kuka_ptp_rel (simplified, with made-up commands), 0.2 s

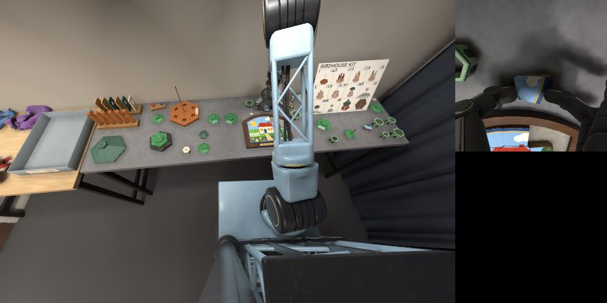R joints -9 46 -22 102 23 37 63, 726 -86 13, 0 -3 -100, 3 -100 3, 42, tips 0 -34 159, 30 124 157, 0 31 161, -30 124 157. Torso joints 472. Base. Head -2 63. Camera 3 201 803, 45 -1 -89, -3 -100 0

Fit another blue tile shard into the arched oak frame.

GRIP(26.5)
SET_thumb({thumb_x 0.0, thumb_y -4.8, thumb_z -1.5})
SET_index({index_x 0.0, index_y -1.9, index_z 1.9})
SET_middle({middle_x 0.0, middle_y 2.7, middle_z -1.6})
SET_ring({ring_x 0.0, ring_y -1.9, ring_z 2.0})
